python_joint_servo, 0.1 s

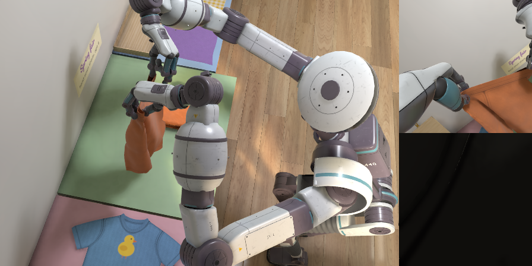R joints 126 28 -50 77 132 -99 -82, 725 -35 1203, 12 48 -87, -80 57 21, 18, tips 16 33 151, 22 90 155, 9 54 93. L joints 136 43 -53 111 58 -104 46, 733 170 1280, 34 11 -93, -94 9 -33, 0, tips 23 -54 151, 33 -70 155, 6 -67 153. Torso joints 285. Base. Camera 481 874 2389, 5 -52 -85, -98 -19 6
right.servo_j([2.190, 0.497, -0.873, 1.350, 2.308, -1.736, -1.439])
right.gripper.move(0.018)
right.move_thumb(0.016, 0.033, 0.151)
right.move_index(0.022, 0.090, 0.155)
right.move_middle(0.009, 0.054, 0.093)
left.servo_j([2.373, 0.742, -0.927, 1.944, 1.019, -1.810, 0.807])
left.gripper.move(0.000)
left.move_thumb(0.023, -0.054, 0.151)
left.move_index(0.033, -0.070, 0.155)
left.move_middle(0.006, -0.067, 0.153)
torso.move(0.285)
base.move(0.000, 0.000, 0.000)

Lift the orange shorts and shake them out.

right.servo_j([2.196, 0.523, -0.882, 1.346, 2.310, -1.704, -1.322])
right.gripper.move(0.035)
right.move_thumb(0.029, 0.017, 0.154)
right.move_middle(0.009, 0.054, 0.092)
left.servo_j([2.374, 0.747, -0.923, 1.941, 1.020, -1.812, 0.804])
left.move_thumb(0.025, -0.076, 0.141)
left.move_index(0.029, -0.051, 0.146)
left.move_middle(0.007, -0.061, 0.150)
